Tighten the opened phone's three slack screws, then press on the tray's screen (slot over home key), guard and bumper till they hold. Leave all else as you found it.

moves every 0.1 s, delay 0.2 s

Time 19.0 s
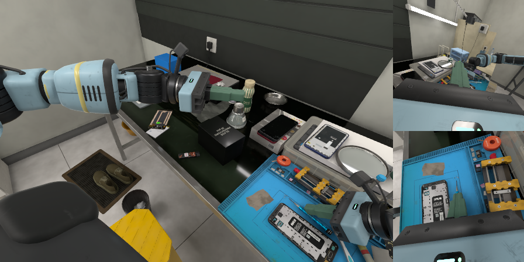C541 R575620311455574549574500568000e619573209 L525553341598500479479500402000e400544326

R499495499
R498497498
R499499498
R500500499
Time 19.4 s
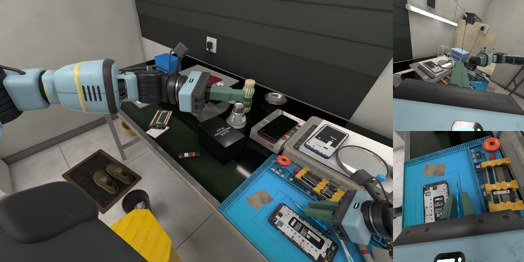C541 R575619310455574549574500568018e620572209 L525553341598500479479500402000e400544326

hold
hold
hold
hold
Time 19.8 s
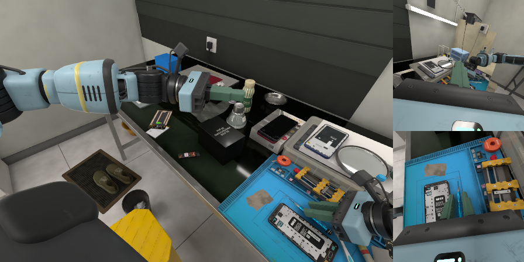C541 R575619310455574549574500568018e620572209 L525553341598500479479500402000e400544326

hold
hold
R495500498500500500482
R490500497
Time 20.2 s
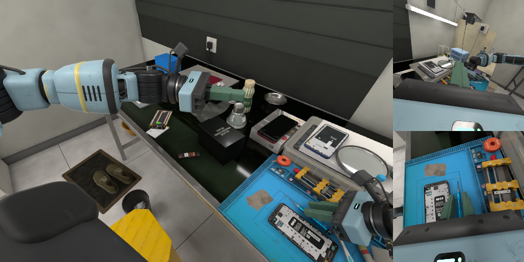C541 R575619310455574549574500568018e620572209 L525553341598500479479500402000e400544326

R493500497
hold
R500500500
hold
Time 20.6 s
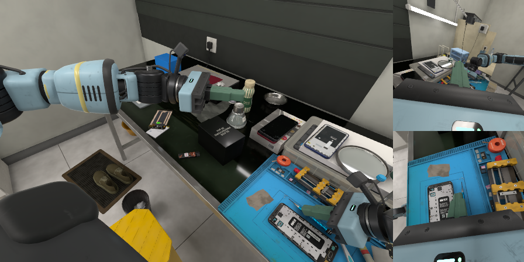C541 R572619309455574549574500568000e620572209 L525553341598500479479500402000e400544326

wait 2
R500501500
R500504500
R500506500
R500506500
R500506500
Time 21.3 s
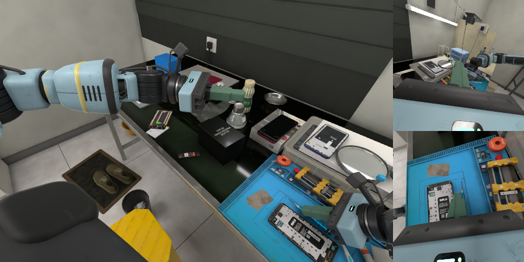C541 R572620309455574549574500568000e620573209 L525553341598500479479500402000e400544326

R500500500
hold
hold
hold
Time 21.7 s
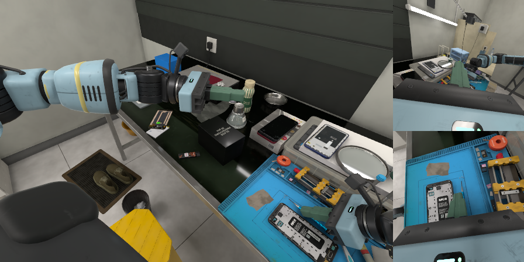C541 R572620309455574549574500568000e619573209 L525553341598500479479500402000e400544326

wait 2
R500501500
hold
R502501501
R503501502
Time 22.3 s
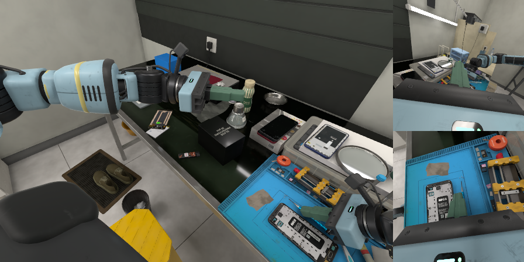C541 R572620309455574549574500568000e619573209 L525553341598500479479500402000e400544326

R503502503
R503502503
R503502503
R503501503
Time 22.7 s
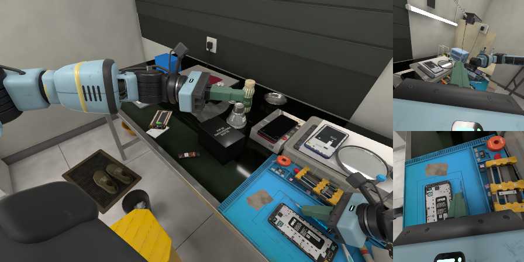C541 R573620310455574550574500568000e619573210 L525553341598500479479500402000e400544326

R503502503
R502502503
R501499502
R500497501500500499518
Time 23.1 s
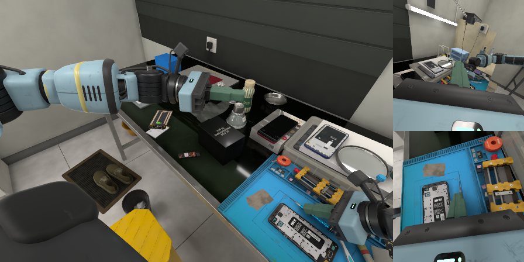C541 R574620311455574549574500568000e619573210 L525553341598500479479500402000e400544326

R499496500
R498497499500500500500
R498498499
hold
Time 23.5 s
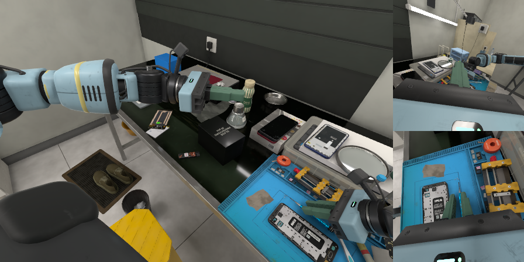C541 R574619311455575549574500568018e619573210 L525553341598500479479500402000e400544326

hold
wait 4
R502503500500501500500
R504506501500503500500
R503508501
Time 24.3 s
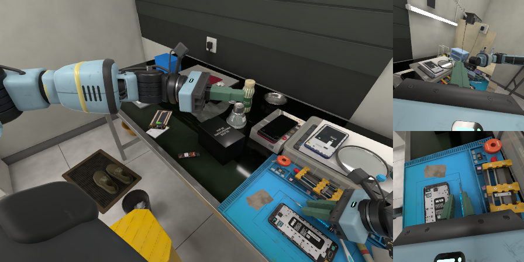C541 R574619311455574549574500568018e619573210 L525553341598500479479500402000e400544326

R501508500
R500505500
hold
hold
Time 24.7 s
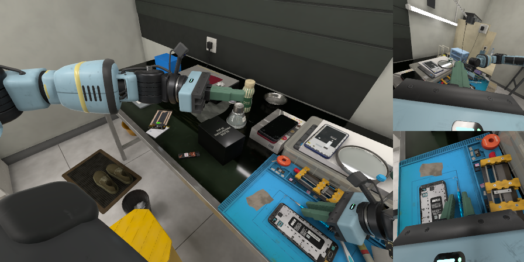C541 R575622311456574550575500566018e619574210 L525553341598500479479500402000e400544326

R500500500500500500493
hold
hold
R500500500500500500496
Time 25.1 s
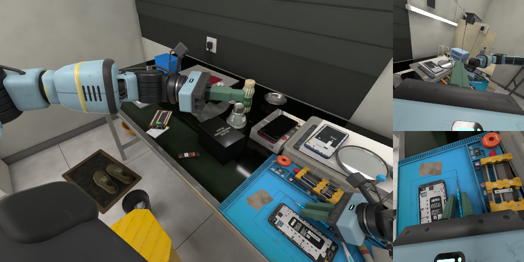C541 R575622311456574550575500566011e619574210 L525553341598500479479500402000e400544326

hold
R500500500500500500497
hold
hold
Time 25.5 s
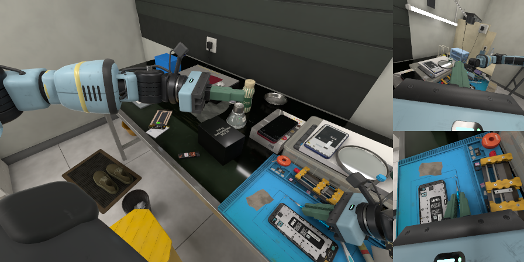C541 R575622311456574550575500566007e619574210 L525553341598500479479500402000e400544326

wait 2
R500490500
R499479500
R498473499499500499500
R497473498496500497500
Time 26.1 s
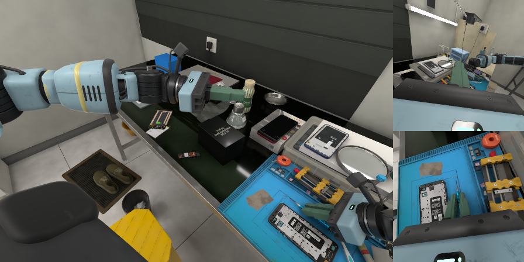C541 R575619311456574551575500566007e619572210 L525553341598500479479500402000e400544326

R494482497492499493500e501479516
R491493496489499491500
R490498496488500490500
R490500495488500489500
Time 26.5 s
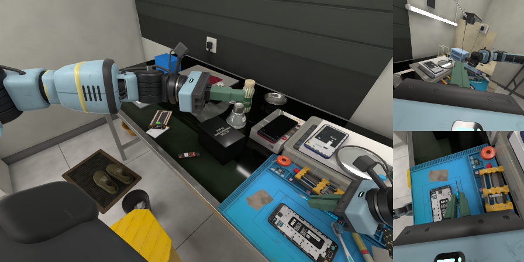C541 R573610310462581544575500566007e620565215 L525553341598500479479500402000e400544326

R490500495487499489500
R491499495487499489500
R491499495488499489500
R491499494488500489500
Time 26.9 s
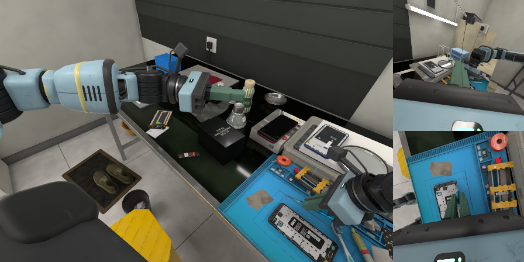C541 R568610308476593527575500567007e616559226 L525553341598500479479500402000e400544326

R491498495487500489500
R491498495488500489500
R492498496491499491500
R495499497493499494500
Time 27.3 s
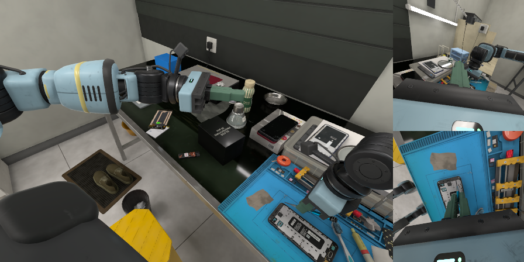C541 R565609306490599511574500567007e611555235 L525553341598500479479500402000e400544326

R498500498496500497500
hold
hold
hold
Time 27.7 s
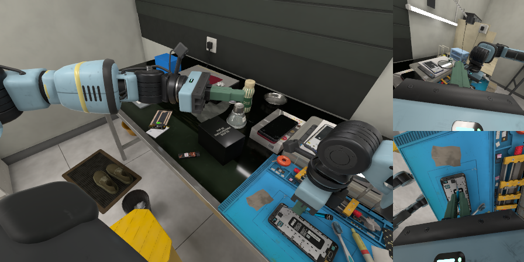C541 R563609305500600500574500567007e606552241 L525553341598500479479500402000e400544326

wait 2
R500495500500492500500e500493501 L505502499
R500490499500483500500 L511503497
R499485499500473500500 L517505495
R500482499500466500500 L522507494
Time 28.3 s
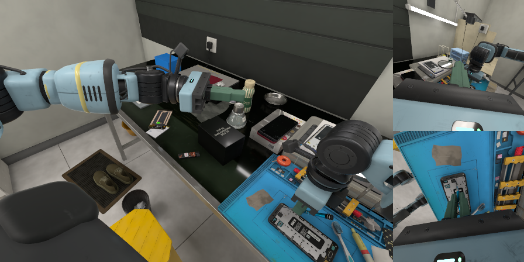C541 R563607305500600500568500573007e606550241 L527553341598500479479500402000e402544327

R500479499500464500500 L524507495500499500500
R500479498500463500500 L523507494
R500479498500462499500e500486501 L523507494
R499479499500463500500e501485499 L524506494
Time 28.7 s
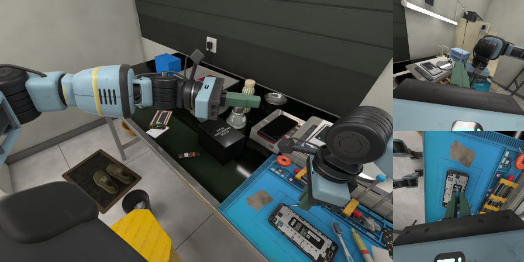C541 R562599304500600500523500597007e606546241 L536556339598500479479500402000e410547330

R499479499500463500500 L523507494
R500479499500463500500 L523507494
R500479498500462500500 L524507494
R500478498500462500500 L524506494
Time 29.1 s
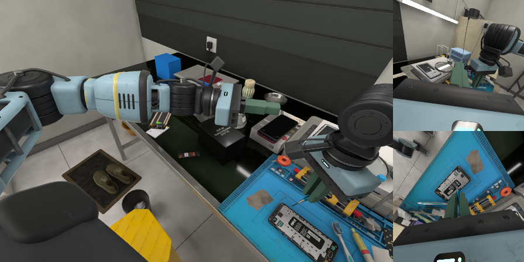C541 R562589303500600500467500594007e606541241 L547559336598500479479500402000e420550333

R500478498500463500500e499488500 L523507494
R499478499500463500500e498487501 L523507494
R499478499500463500500e499489499 L523507494
R500478498500464500500 L522507494
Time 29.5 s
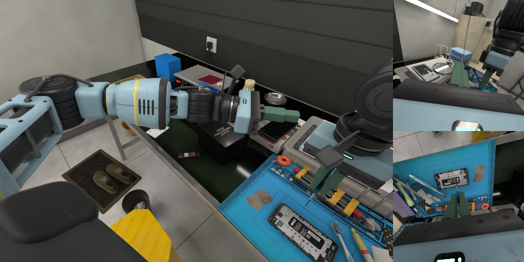C541 R562579302500600500421500561007e606536241 L557562334598500479479500402000e429554335

R500482499501470500500 L518504495
R500489499500479500500 L513506497
R499493500500489500500 L507501499500499500500
hold
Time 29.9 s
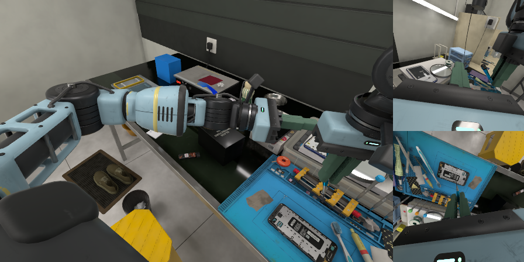C541 R562573302500600500402500519007e606534241 L566566332598500479479500402000e436557335

hold
hold
hold
hold
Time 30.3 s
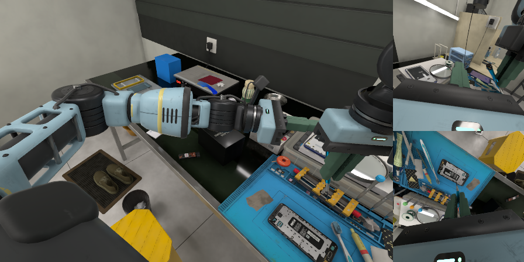C541 R562571302500600500400500510007e606534241 L568566331598500480480500402000e438558335

hold
L499501501
hold
hold
hold
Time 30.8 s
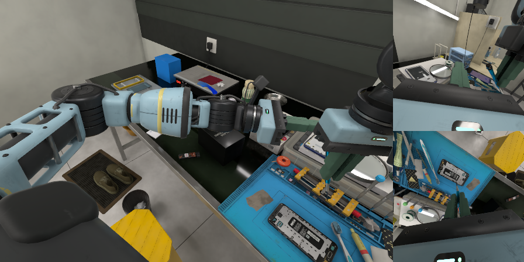C541 R562571302500600500400500510007e605534241 L567566332598500480480500402000e438558335

L499500494
L499500487
L498500480
L497499475
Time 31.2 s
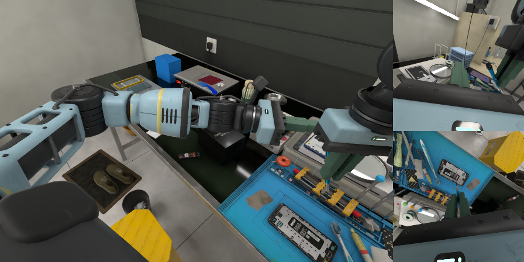C541 R562571302500600500400500510007e605534241 L567566330598500480480500402000e437558335

L497499478
L498500484
L499500492
hold
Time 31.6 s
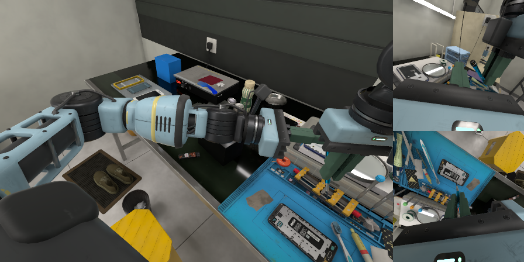C541 R562571302500600500400500510007e606534241 L566566321598500480480500402000e436561334

hold
hold
L500499498
L500499495
L500498494
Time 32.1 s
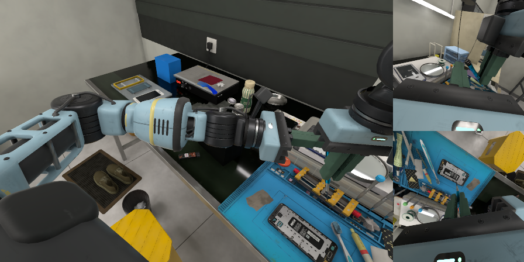C541 R562571302500600500401500510007e605534241 L566566319598500480480500402000e436562334

L499497495
L499497496
L500496495
L500496494
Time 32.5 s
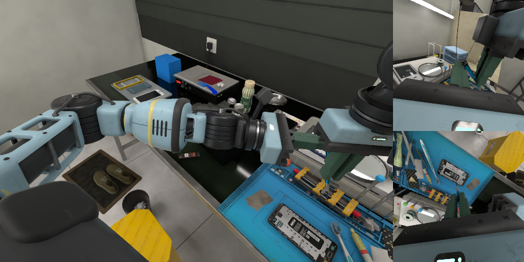C541 R562571302500600500400500510007e606534241 L566565317598500480480500402000e436562334

L499496494
L499497495
L500497495
L500497494
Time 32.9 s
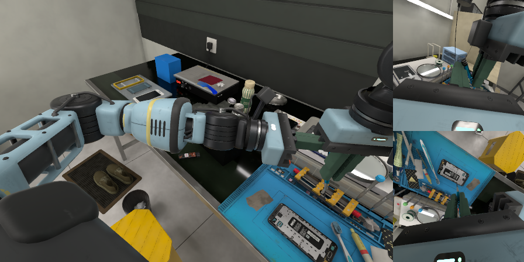C541 R562571302500600500400500510007e606534241 L566563315598500480480500402000e436562334

L499498494
L499498494
L499498494
L500498494
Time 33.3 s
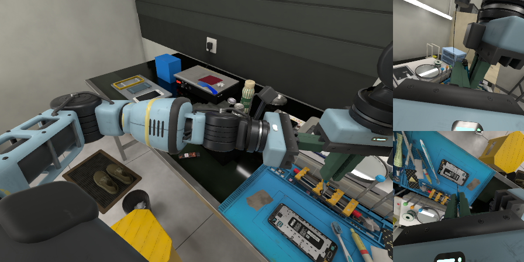C541 R562571302500600500400500510007e606534241 L565562313598500481481500402000e436562334

L500498494
L499498493
L499498493500501500500
L499498493
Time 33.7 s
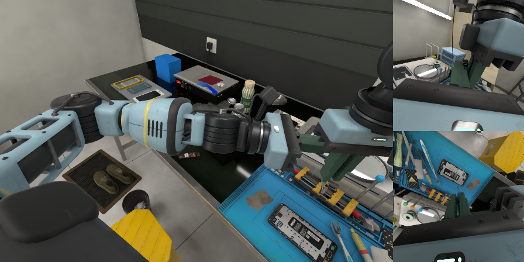C541 R562571302500600500400500510008e606534241 L565561311598500481481500402000e436562334

R501500501 L499499492
L499499490
L499499489
L499499488
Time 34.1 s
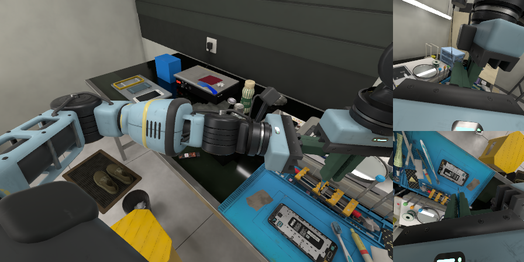C541 R562571301500600500400500510008e606534241 L565561309598500481481500402000e436563334

L499500488
L499500487
R500500501500500500500 L500500501500501500500
L501500501
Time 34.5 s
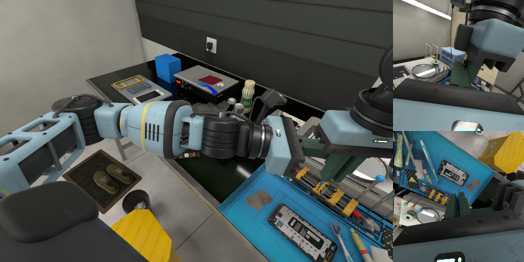C541 R562571301500600500400500509008e606534241 L565561308598500482482500402000e436563334

hold
R500500500
hold
hold
L502503508500502500500
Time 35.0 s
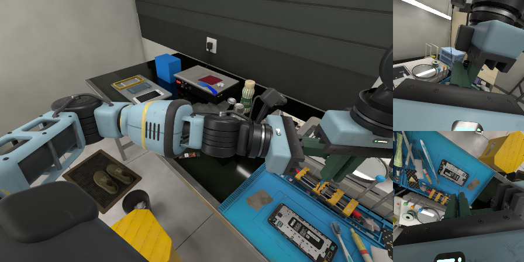C541 R562571301500600501400500509008e606534241 L565561308598500482482500402000e436563334

L502505518501503500500
L499505529
R499501500 L494504533500501500500
R496506499 L482499531
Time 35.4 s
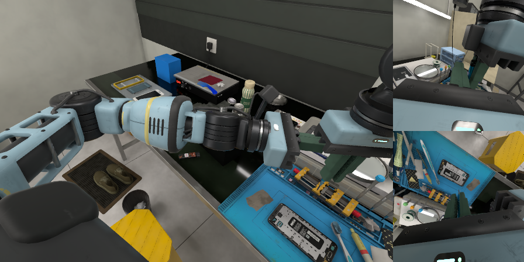C541 R562571301500600501400500509008e606534241 L565562314598500479479500402000e436561334

R492513499 L471495527
R487521499 L465493524
R483527499 L464492523
R482530498 L464492523
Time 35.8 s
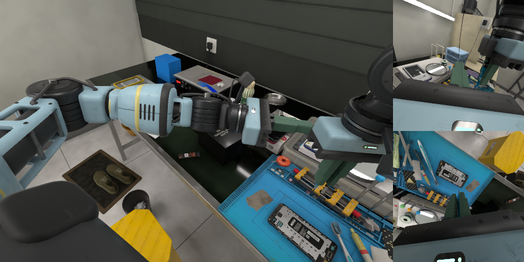C541 R559576301500600500400500509008e605537242 L554561328598500478478500402000e424552334

R482530498 L464492523
R482530498e494512506 L464491523
R482528499 L465491522
R486523499 L472494518
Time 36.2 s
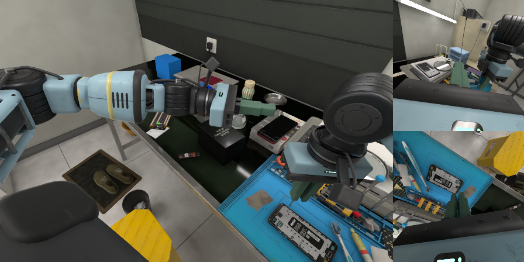C541 R551590300500600500400500510008e603543245 L537557338598500479479500402000e410546331

R490517499 L481496513
R495508499 L490497506
hold
L500500500
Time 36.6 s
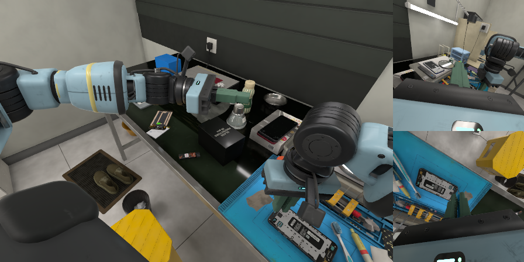C541 R546598300500600500400500509008e601548246 L528555344598500478478500402000e404544328

R500500500
hold
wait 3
R507520509500494500500
R512537516500489500500
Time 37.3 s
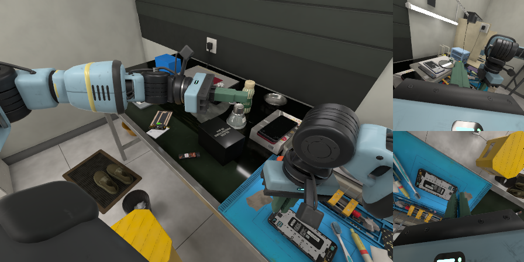C541 R546598300500600500400500510008e601548246 L528555344598500478478500402000e404544328

R509528511
R503508504500498500500
R500500500
hold
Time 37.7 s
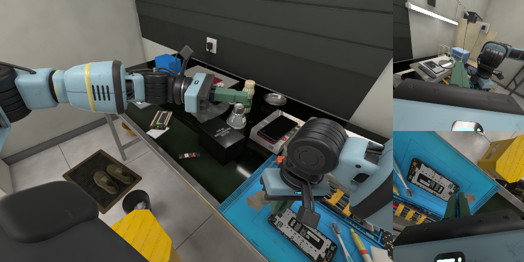C541 R549608304500600500400500500008e600553246 L528555344598500478478500402000e403544328

hold
hold
hold
hold
hold
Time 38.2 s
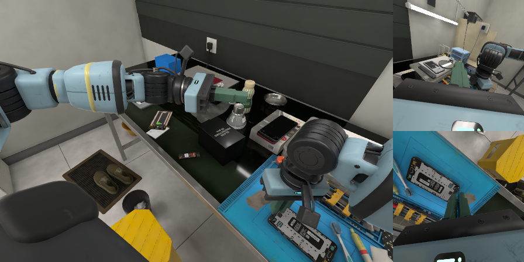C541 R549608304500600500400500499008e600553247 L528555344598500478478500402000e404544328

R500502500
R500504500
R500505500
R500505500
R500505500
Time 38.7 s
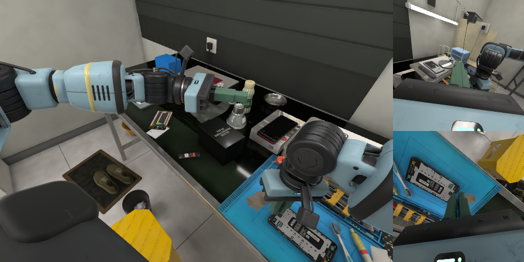C541 R549609304500600500400500499008e600554247 L528555344598500478478500402000e404544328

R500505500
R500500500
hold
hold
hold
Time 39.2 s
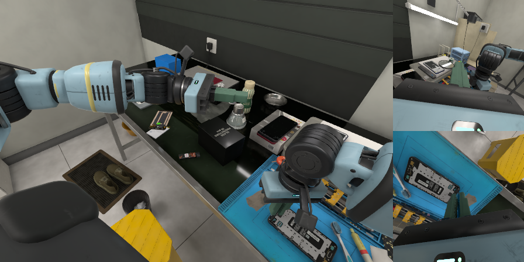C541 R549610304500600500400500499008e600554247 L528555344598500478478500402000e404544328

hold
hold
hold
hold
hold
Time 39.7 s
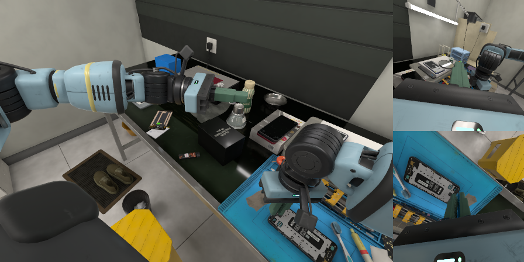C541 R549610304500600500400500499008e600554247 L528555344598500478478500402000e404544328

R500498500
R500496500500497500500
R500496500500486501500
R501499499500474501500
R501500500500469500500
R501501500501471500500
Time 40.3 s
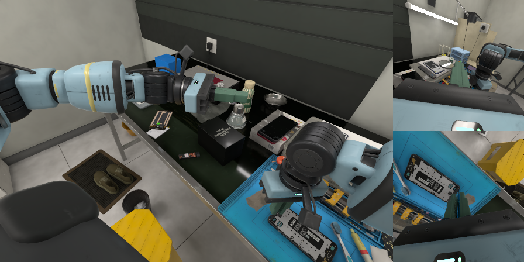C541 R549609304499600500401499490008e600554246 L528555344598500478478500402000e404544328

R500501500501486500500
R500503500500503500500
R499503500499516500500
R499503500499524500500e499500501
